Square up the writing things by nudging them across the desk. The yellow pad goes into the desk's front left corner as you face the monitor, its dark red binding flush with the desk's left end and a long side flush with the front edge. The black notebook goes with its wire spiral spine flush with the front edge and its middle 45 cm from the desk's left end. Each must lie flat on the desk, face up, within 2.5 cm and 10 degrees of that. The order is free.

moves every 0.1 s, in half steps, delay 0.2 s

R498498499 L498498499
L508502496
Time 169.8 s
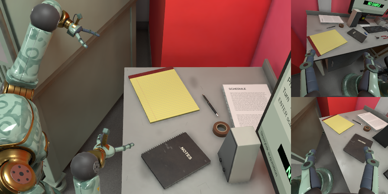C546 R483684388535549580593492464083t500451596i500549597e467714318 L454680503583543463466486407083t500550596i500451597e427632464

L522506491504500499500
L540512482506500500500
L559518474508500501500
L576522468510502501500
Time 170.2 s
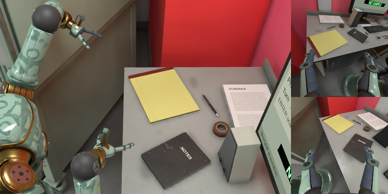C546 R483684388535550580593493464083t500451596i500549597e467714318 L456681502583543464466487407083t500550596i500451597e428632463

L585526465511502499500
L588528464511500499500
L590528465513500500500e541522461
L590528465513500500500e539524465
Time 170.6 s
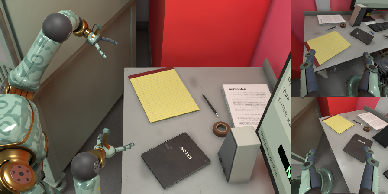C546 R483684388535550580593493464083t500450596i500549597e467714318 L474687495582546467465495406083t500550596i500451597e437635456

L590530465513500500500e541530465
L590532465511502499500
L588532464511502499500
L588532464513500500500
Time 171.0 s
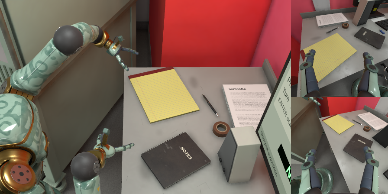C546 R483684388535549580593493464083t500450596i500549597e467714318 L495694487582550471465503407083t500550596i500451597e446640447

L588534464513500500500
L587536466511500499500
L587538468511502499500e529548489
L587540468513502500500e527550494
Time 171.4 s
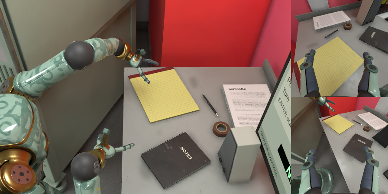C546 R483684388535549580593493464083t500450596i500549597e467714318 L514702479581552475464511407083t500550596i500451597e454649440

L585542467513500500500
L582546468513500498500
L579552472513500498500
L568554474511500499500e525580506
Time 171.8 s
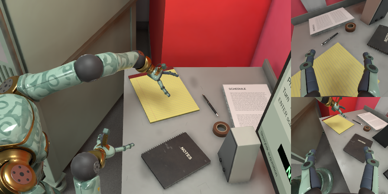C546 R483684388535549580593493464083t500450596i500549597e467714318 L531710473581554478463519409083t500550596i500451597e460659438

L553554480508502501500
L532548487506502500500
Re500502500 L514538496504500499500e506550506
L503522499504500499500e504536499
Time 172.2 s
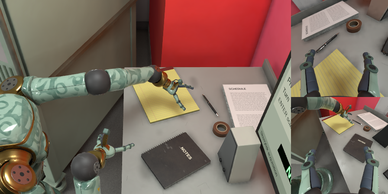C546 R483684388535549580593493464083t500450596i500549597e467714318 L548723467581556482462526411083t500550596i500451597e465675439

L496508499
hold
hold
hold
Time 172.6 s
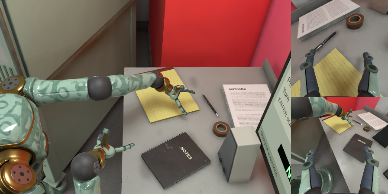C546 R483684388535549580593493464083t500450596i500549597e467714318 L549727467581556484462529412083t500550596i500451597e465681439

hold
hold
L493496502
L492496504
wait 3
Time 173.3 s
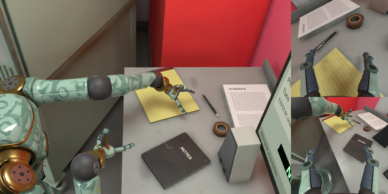C546 R483684388535549580593493464083t500450596i500549597e467714318 L549727467581556484462529412083t500550596i500451597e465681439

L496514501
L495532503
L489538507
L484536511
L478520514
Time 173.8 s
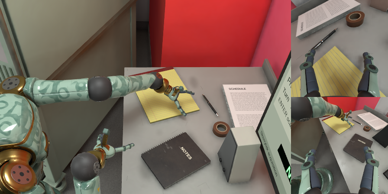C546 R483684388535549580593493464083t500450596i500549597e467714318 L549730467581556483462529412083t500550596i500451597e466683439

L472506516
L460498514
L449498513
L442498514e499474491
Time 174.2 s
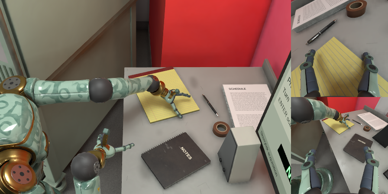C546 R483684388535549580593493464083t500450596i500549597e467714318 L545735470581556484462529412083t500550596i500451597e466684440

L441500518
L450498517
L463498511499500502500
L483494501
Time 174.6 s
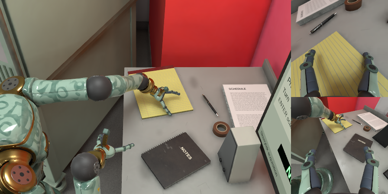C546 R483684388535549580593493464083t500450596i500549597e467714318 L534735473581556484462529412083t500550596i500451597e465679437

L497490495
L501492496
L501496498
hold
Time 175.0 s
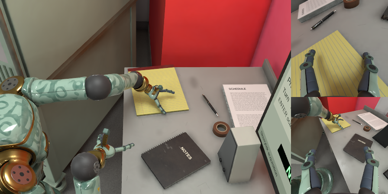C546 R483684388535549580593493464083t500450596i500549597e467714318 L530735473581557483462528412083t500550596i500451597e465677435

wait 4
L497500501
hold
hold
hold
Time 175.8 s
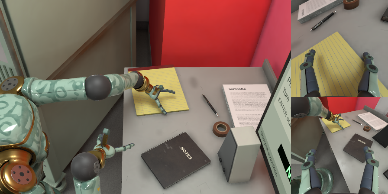C546 R483684388535549580593493464083t500450596i500549597e467714318 L530734473581557483462528412083t500550596i500451597e465677435

L501494498496496499500
L506488496492492499500
L514486496485486499500
L523486499481482500500
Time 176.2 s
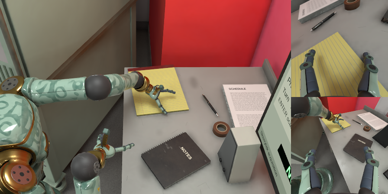C546 R483684388535549580593493464083t500450596i500549597e467714318 L531734473581556484464527411083t500550596i500451597e465677435

L532488504477480501500
L537492508475478500500
L537496508473476499500
L537498510473474499500
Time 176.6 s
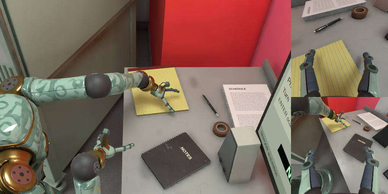C546 R483684388535549580593493464083t500450596i500549597e467714318 L537731473583554487476513404083t500550596i500451597e465676436

L537500510475474500500e504532525
L537502510473476499500e503544522
L537506510473476499500e501546530
L534508511475476500500e499548535
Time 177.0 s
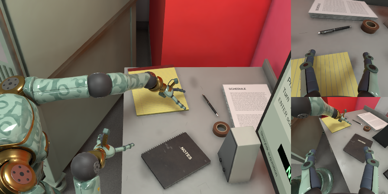C546 R483684388535549580593493464083t500450596i500549597e467714318 L546731475585552492495493400083t500550596i500451597e465680441

L526510511477480501500e495550534
L514514509481484500500e492548525
L496512505487488500500
L483508501494494500500
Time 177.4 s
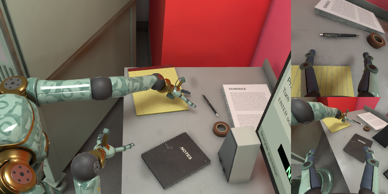C546 R483684388535549580593493464083t500450596i500549597e467714318 L553734477586552496511475404083t500550596i500451597e465689447

L471502499
L461498497
L448498493499500504500
L442498489499500508500
